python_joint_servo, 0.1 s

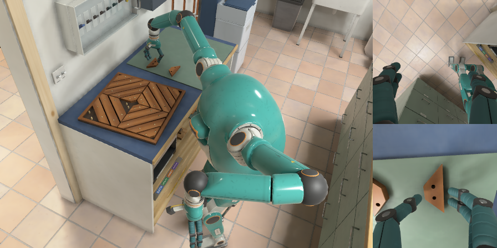R joints 35 111 -79 59 152 -56 -19, 217 -786 51, 1 -1 -100, 77 -64 1, 50, tips 0 -34 145, 12 33 147, -12 33 147. L joints 73 129 -52 130 -63 77 -65, 301 415 225, 0 -1 -100, 0 -100 1, 126, tips 0 75 145, 12 -74 147, -12 -74 147. Torso joints 433. Base. Camera 493 887 1209, -21 -67 -71, -97 24 6
right.servo_j([0.606, 1.936, -1.387, 1.028, 2.646, -0.973, -0.338])
right.gripper.move(0.050)
right.move_thumb(0.000, -0.034, 0.145)
right.move_index(0.012, 0.033, 0.147)
right.move_middle(-0.012, 0.033, 0.147)
left.servo_j([1.268, 2.256, -0.905, 2.274, -1.092, 1.350, -1.128])
left.gripper.move(0.126)
left.move_thumb(0.000, 0.075, 0.145)
left.move_index(0.012, -0.074, 0.147)
left.move_middle(-0.012, -0.074, 0.147)
torso.move(0.433)
base.move(0.000, 0.000, 0.000)

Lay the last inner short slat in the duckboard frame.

right.servo_j([0.601, 1.928, -1.387, 1.045, 2.633, -0.945, -0.350])
right.move_index(0.012, 0.033, 0.146)
right.move_middle(-0.012, 0.033, 0.146)
base.move(0.000, 0.000, 0.001)
